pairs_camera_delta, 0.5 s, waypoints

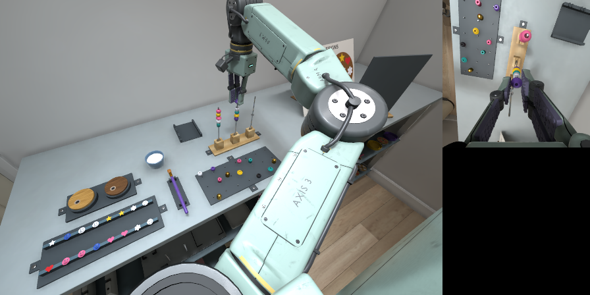R 56 -169 617, 0 70 71, -63 -55 55, 17. Base. Head -28 45. Camera 524, 0 -71 -71

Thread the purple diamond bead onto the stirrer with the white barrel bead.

position x=+0 y=+11 z=+11 rotation rx=+0.0 ry=+0.0 rz=+0.1 grip=-6 | base forward=+0 left=+0 turn_left=+0.0
